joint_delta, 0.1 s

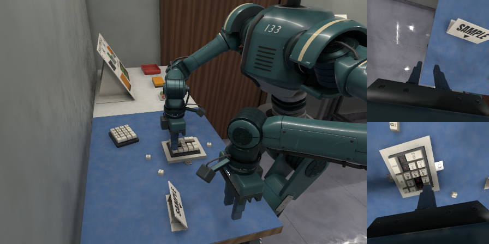R joints 54 12 -74 99 -124 101 78, 382 10 51, 0 0 -100, 0 100 0, 0. L joints 56 84 -70 128 -101 81 44, 324 343 106, 0 0 -100, 1 -100 0, 30. Torso joints 412. Base. Camera 536 677 540, -23 -84 -50, -97 25 3

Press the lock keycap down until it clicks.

R516456515442500509541530 L500500500499501500499500 B500500500
